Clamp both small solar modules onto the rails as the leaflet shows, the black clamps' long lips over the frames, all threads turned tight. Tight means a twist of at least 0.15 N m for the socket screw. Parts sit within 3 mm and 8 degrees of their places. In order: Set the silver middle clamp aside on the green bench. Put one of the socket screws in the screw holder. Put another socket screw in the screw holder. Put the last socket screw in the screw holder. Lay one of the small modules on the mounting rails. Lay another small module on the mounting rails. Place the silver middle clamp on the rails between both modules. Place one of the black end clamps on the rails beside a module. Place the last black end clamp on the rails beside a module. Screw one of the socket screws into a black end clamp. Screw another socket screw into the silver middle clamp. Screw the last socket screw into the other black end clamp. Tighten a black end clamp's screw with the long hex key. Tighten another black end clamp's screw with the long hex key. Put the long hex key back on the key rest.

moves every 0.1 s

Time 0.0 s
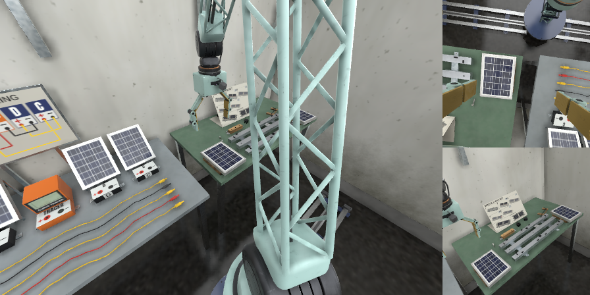C540 R491606422500600500423500436176e517451330

R500500500500500500460
R506499504500503500460
R515498511499508500460
R530497521498514500460
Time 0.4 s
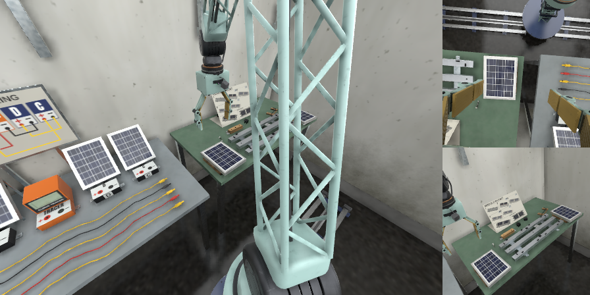C540 R495605425500600499418499443145e519452332

R543496531499518500460
R552494537499519499460
R554494539500519499460
R553495540501519499460
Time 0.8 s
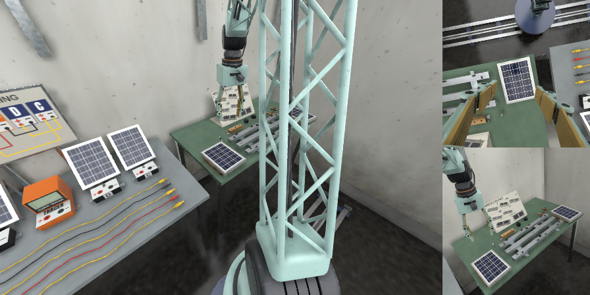C540 R517603440499600497405498468087e527455341

R554494538502518498460
R553494539502518498460
R553494539502518498460
R554495539502517498473
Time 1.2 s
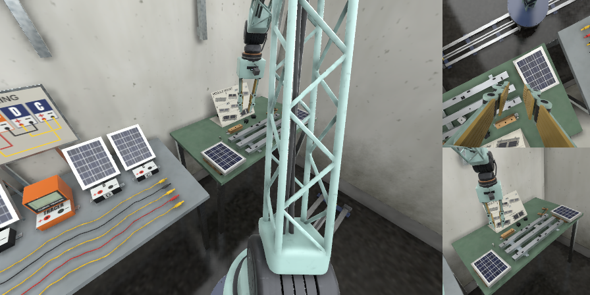C540 R539600457498600498400498494029e536461352

R553495538502517498500
R546495533502516498500
R534497525502513498500
R519498514502508497500
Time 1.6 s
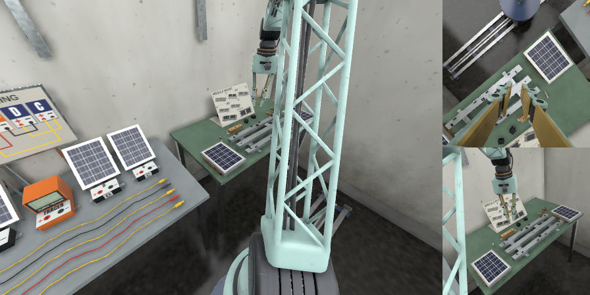C540 R557598469498600499401498515024e545467361

R508499506
R501500501501501498500
R499500500501500499500
hold
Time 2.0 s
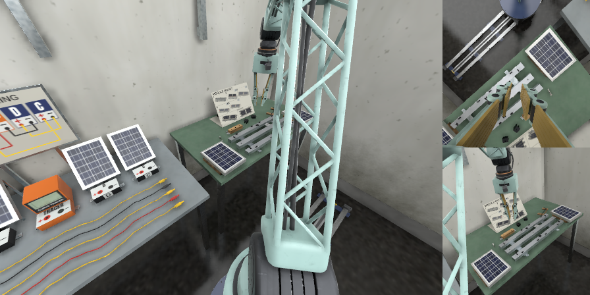C540 R558598470500600500401500517024e546468362

B500498501
B500495503
B500489506
B500483509
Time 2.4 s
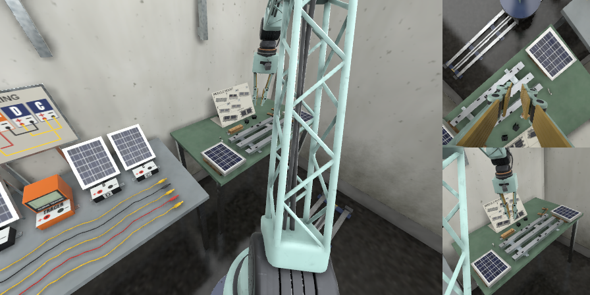C540 R558598470500600500401500516024e545467361

B500477512
B500472515
B499467518
B499461521
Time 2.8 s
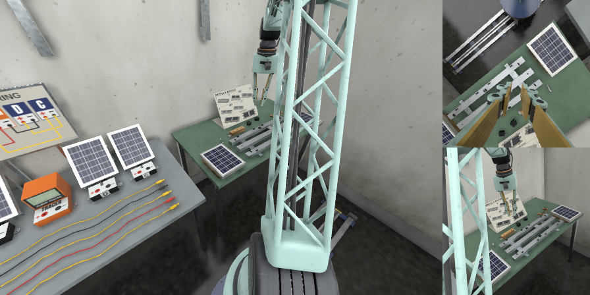C540 R558598470500600500401500516024e545467360

R501500500 B498456524
B497452526
B496447528
B494443530
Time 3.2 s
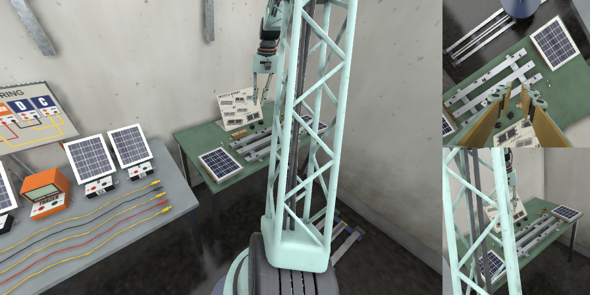C540 R558598470500600500401500516024e544467360

B492439533
B491436534
B489433535
B486431536
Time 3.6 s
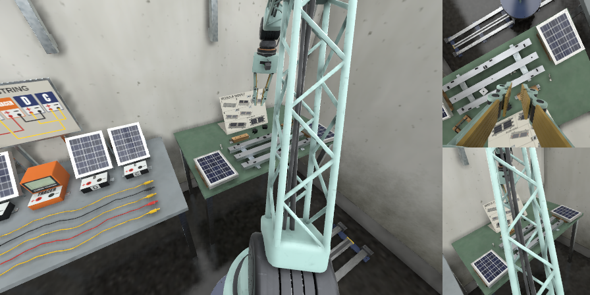C540 R558598470500600500401501516024e543468360

B484429538
B482428539
B480428539
B477428539
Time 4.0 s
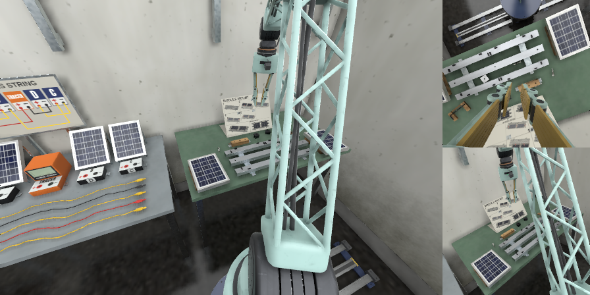C540 R558598470500600500401501516024e543468360

B475429539
B474430539
B472431538
B470434537
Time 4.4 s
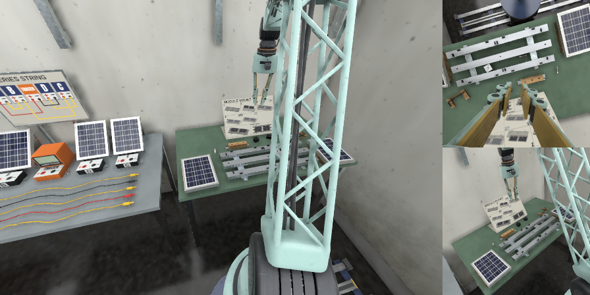C540 R558598470500600500401501516024e543468361

B469437536
B469440536
B469444534
B469448532
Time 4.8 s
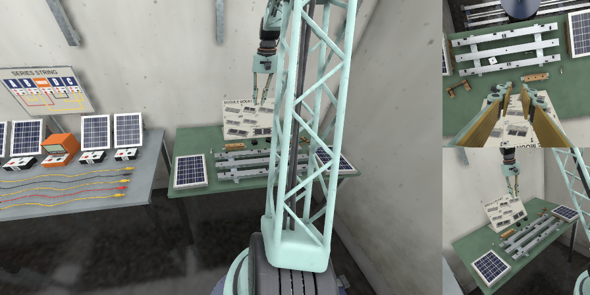C540 R558598470500600500401500516024e543468361

B470451530
B471455528
B472460526
B475464524
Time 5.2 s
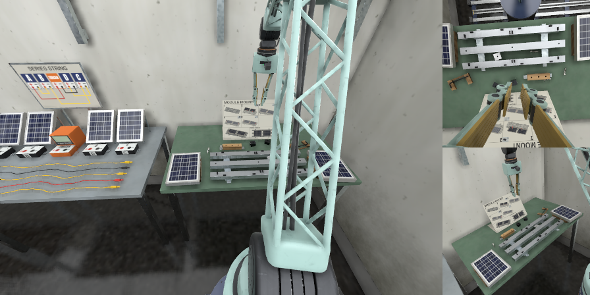C540 R558598470500600500401500516024e544468362

B477469521
B479474519
B483478516
B486482512
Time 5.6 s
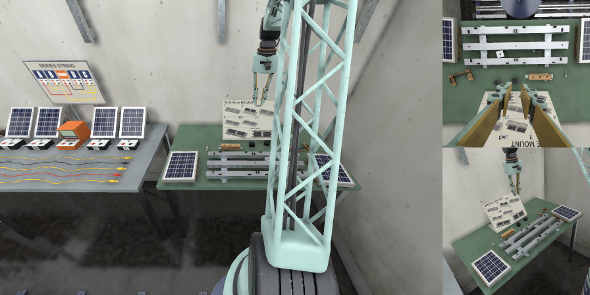C540 R558598470500600500401500516024e545467361

B489487509
B492491506
hold
hold
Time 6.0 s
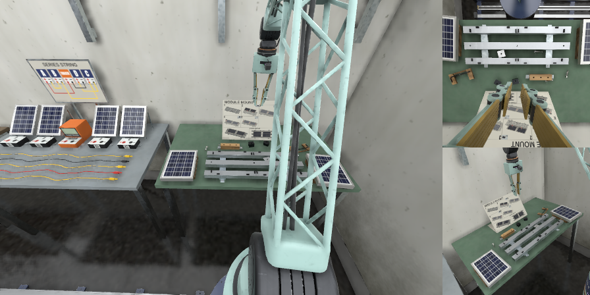C540 R558598470500600500401500516024e545468362

hold
hold
hold
hold
R504506495502498500533
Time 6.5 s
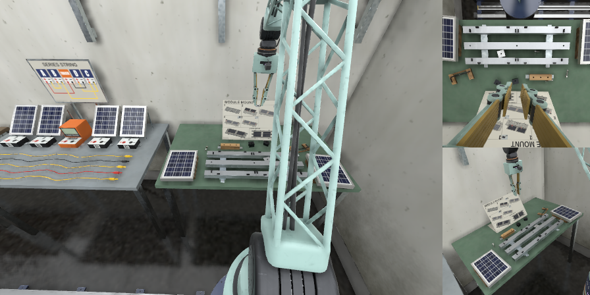C540 R558598470500600500401500516024e546468361

R508514490504495499500
R512528483503494499500
R515541480501494500500
R517551478500494500500
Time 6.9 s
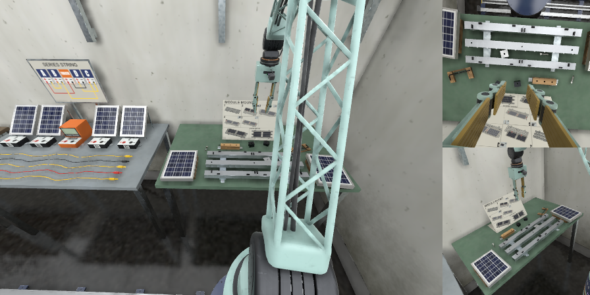C540 R562609464501600503400500509057e548466359

R517551478499495500500
R515550478499496500500
R516551479498496500500
R515551479498496499500
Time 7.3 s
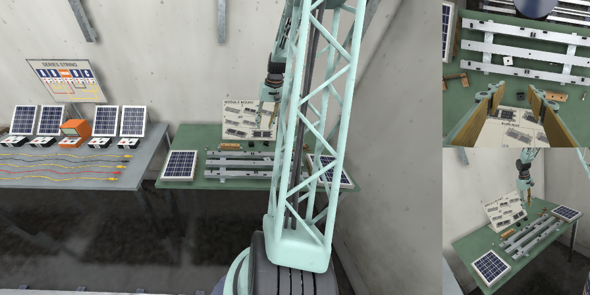C540 R569632454499600502400499502057e553470364

R515551480498496499500
R514552480499496500500
R515552481499496500500
R515553481499496499500
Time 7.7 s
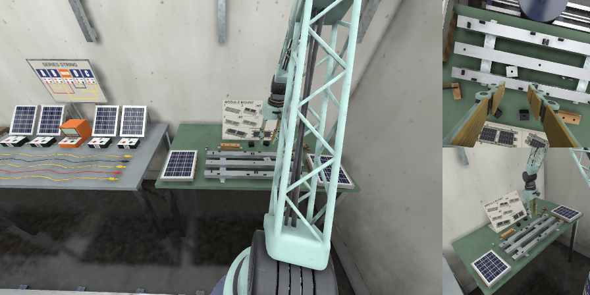C540 R575654446499600500400499496057e559478373

R512551483499495499500
R509540488500496499500
R506527493501497499500
R502513496501498499500
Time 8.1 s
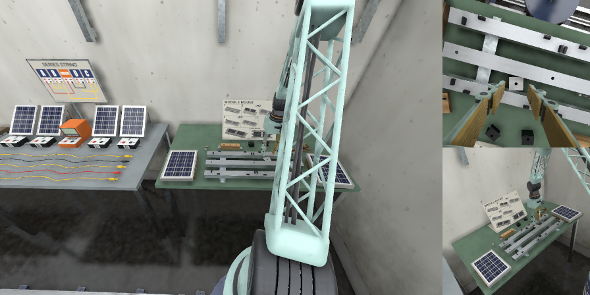C540 R580672441500600499401500490057e564487381

R500504498
hold
R500500501500500500500
R500500501
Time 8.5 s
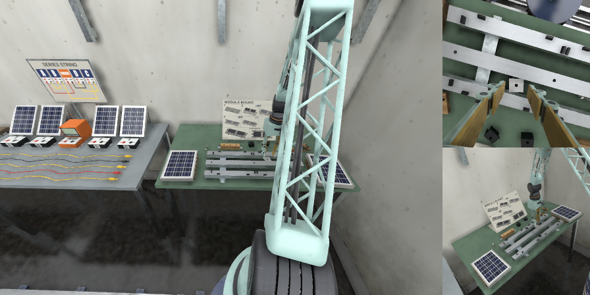C540 R580673440500600500401500489057e564487381

hold
R500501500
R500509500500499500500
R500517500500498500500
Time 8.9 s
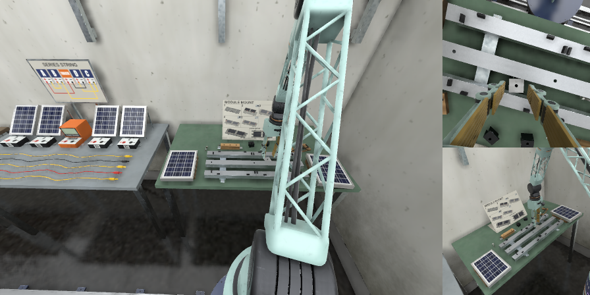C540 R580675440500600500401500488057e565488382

R500522500
R500522499
R500517500
R500511500
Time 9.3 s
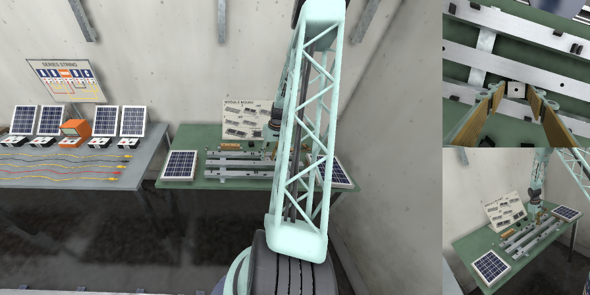C540 R580683440500600499401500487057e566494387

R500504500
hold
hold
R500499500500500500460
R500500500500500500460
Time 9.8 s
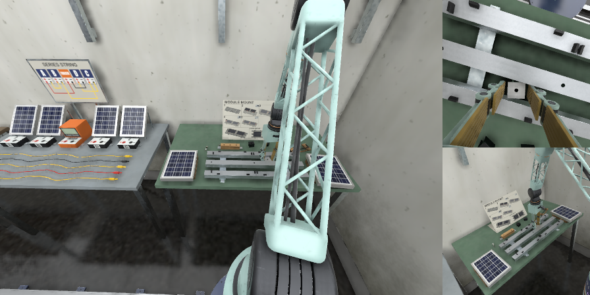C540 R580684440500600500401500487057e566494388

R500500500500500500460
hold
R500500500500500500460
R500500500500500500490
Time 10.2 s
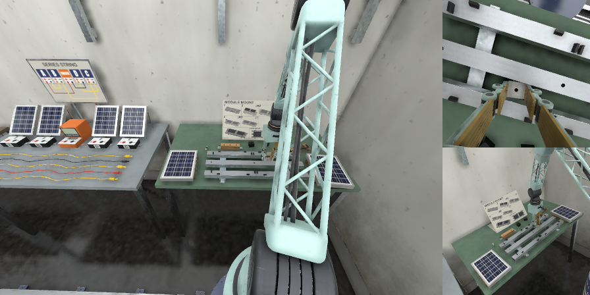C540 R580684440500600500401500487040e566494388

R500500500500500500490
R500500500500500500490
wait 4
R500493500
R500486500
R500475500
R500470501
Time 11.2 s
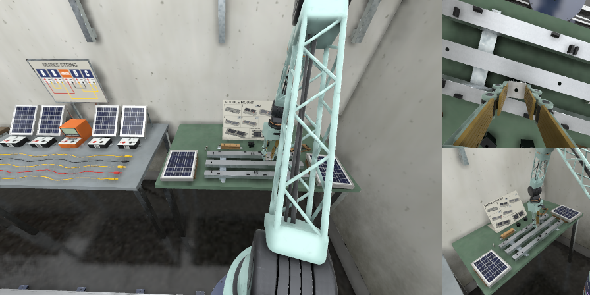C540 R580678440500600500401500487040e565490384

R500464502500500500500
R500464508
R499474522501500500500
R499489536501500500500
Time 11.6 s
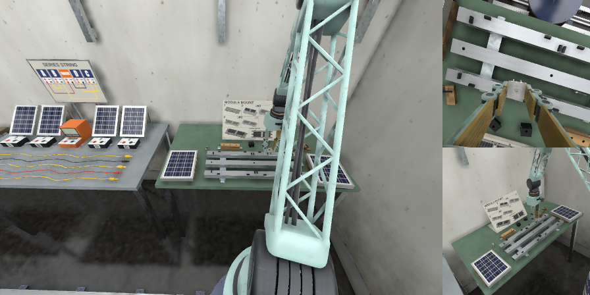C540 R580664445500600502401501487040e563483378

R499507548
R499521552
R499534547501500500500
R499539538501500500500
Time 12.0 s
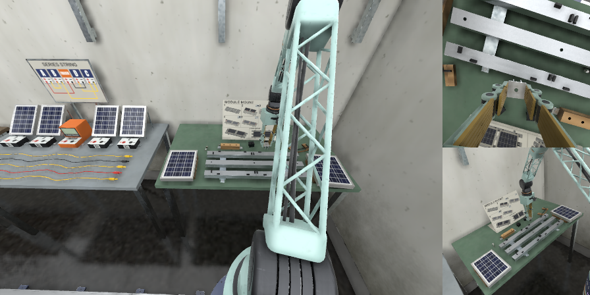C540 R579671464500600499401500487040e563496390

R500536523502500500500
R500529509502500500500
R500517500
R500509499
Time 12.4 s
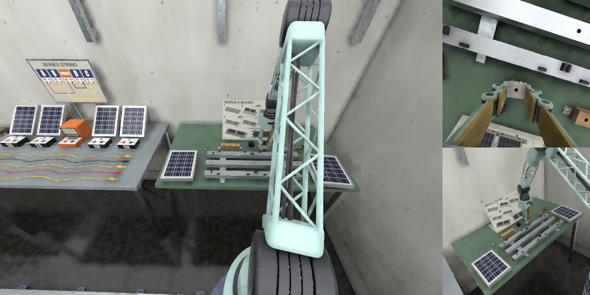C540 R579683470500600500401500487040e563506398

hold
hold
hold
R500500500500500500513
hold
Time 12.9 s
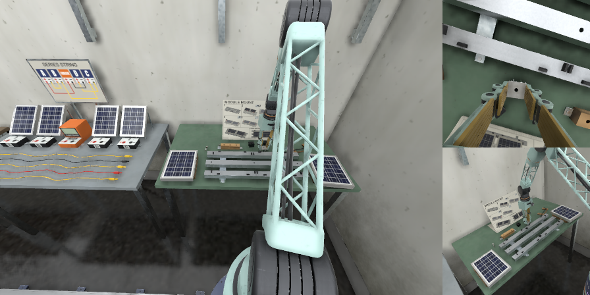C540 R579684470500600500401500487040e564507398

hold
hold
hold
hold
R497494499500501500500
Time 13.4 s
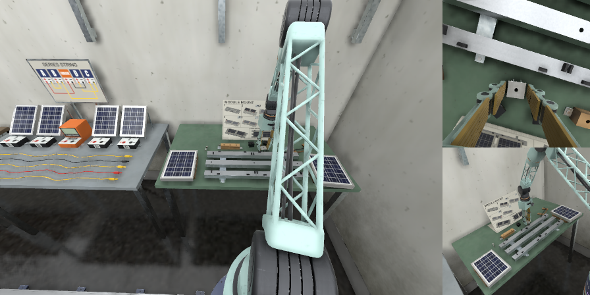C540 R579684470500600500401500487054e563507398

R492481496501502500500
R478473488501504500515
R460475478500505500500
R447484473500504500500
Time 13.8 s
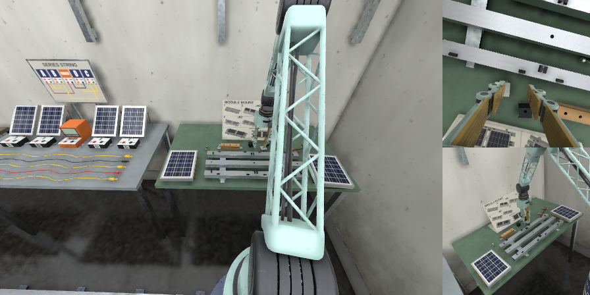C540 R567674464500600502400500493061e557497392

R442488470499503500500
R441491468498503500500
R442494469498503501500
R442496469
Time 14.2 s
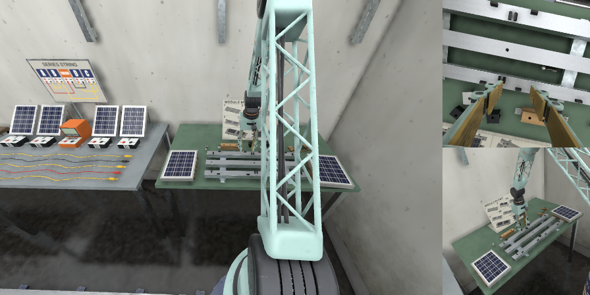C540 R543670451501600502400501497068e541488385

R442499469498502502500
R448504473498503502500
R462510480497504501500
R478510489
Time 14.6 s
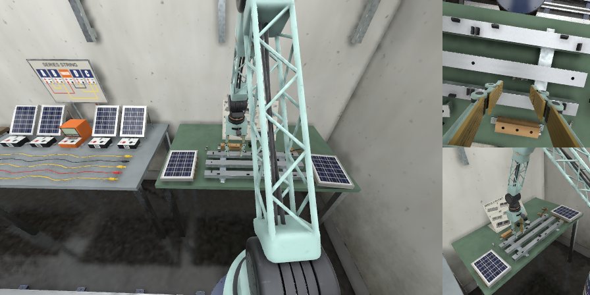C540 R523672441502600501400502502068e527484382

R491507495498501502500
hold
hold
hold
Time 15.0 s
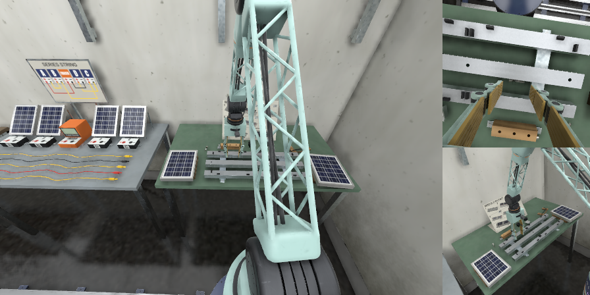C540 R522673440500600500400500502068e526485383

R500507500500500500488
R500516500
R500523500
R500524500
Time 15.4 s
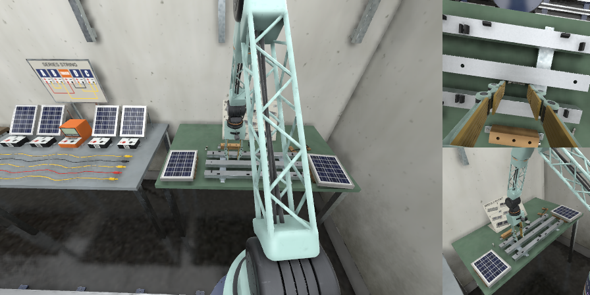C540 R522680440500600500400500502056e526489387

R500523500
R500521500
R500514500
R500507500
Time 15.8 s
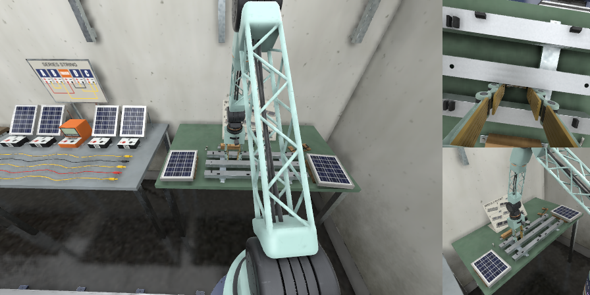C540 R522688440500600500400500502057e526495392

R500502500
R500501500
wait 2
R500501500500500500460
R500501500500500500460
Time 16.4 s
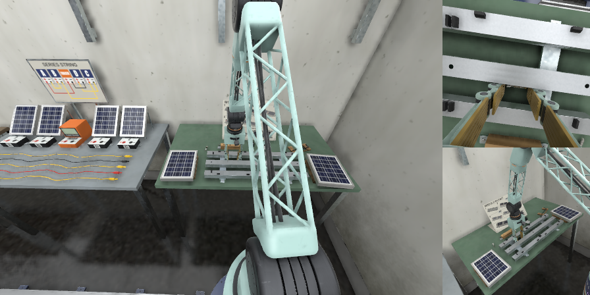C540 R522688440500600500400500502056e526496392

R500501500500500500460
R500501500500500500460
R500501500500500500490
R500501500500500500490
R500501500500500500490
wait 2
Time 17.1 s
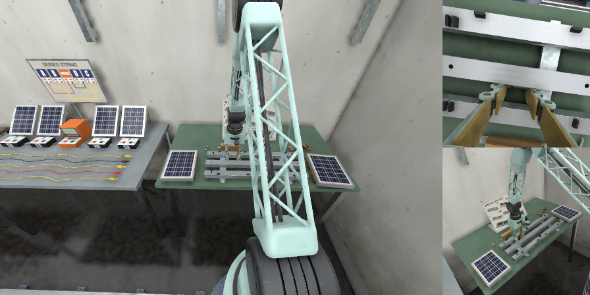C540 R522688440500600500400500502047e526496393

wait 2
R500494500
R500485500
R499472501
R496464506500501500500
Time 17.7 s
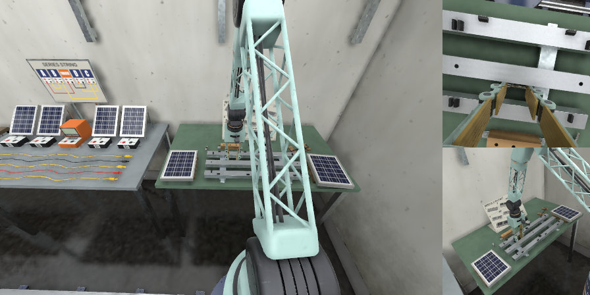C540 R522682440500600501400500502047e526491388

R487466516500501500500
R477472529500500500500
R468484541500499500500
R462493548501499500500
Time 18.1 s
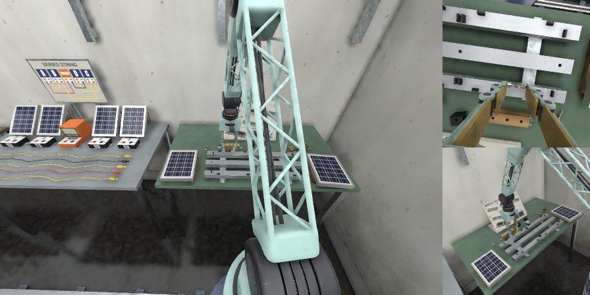C540 R514670451500600500400500503047e521488385

R459503552502499501500
R458507553
R458511553503499501500
R459515552
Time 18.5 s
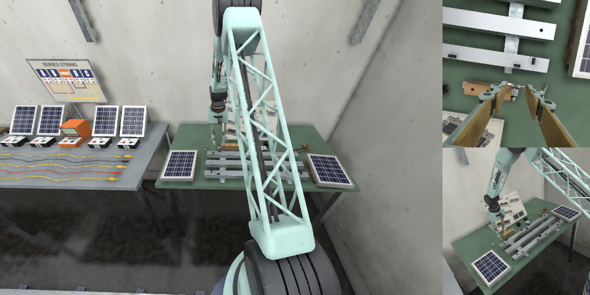C540 R497672473501600500400501502047e511500394

R461522549502500501500
R466528544
R477532529501501502500
R489531514
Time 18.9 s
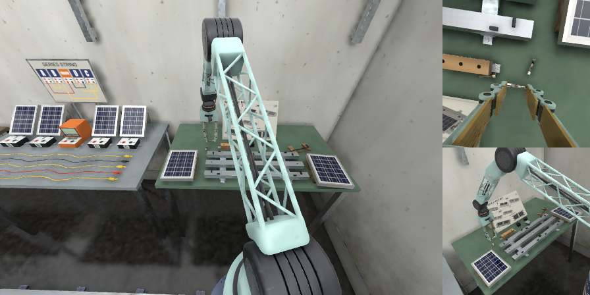C540 R483682490501600498400501502047e503519405

R497523504
R499513500502500501500
hold
hold
